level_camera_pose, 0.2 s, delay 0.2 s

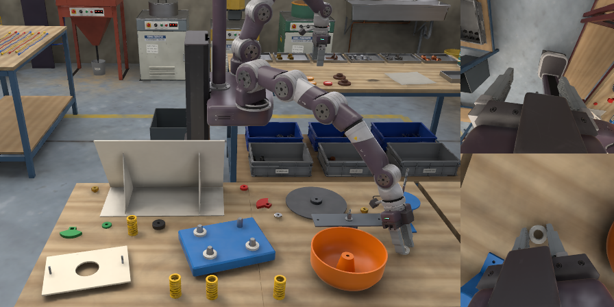R 547 893 1170, 28 90 -34, -77 0 -64, 38. L 408 581 2124, 0 100 0, 5 0 -100, 94. Base. Camera 914, 1 45 89, 100 -2 0
R637723543528590466423500436038 L602645781500600500505500400094 B500500500

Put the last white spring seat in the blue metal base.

R628712544523592469427495432028
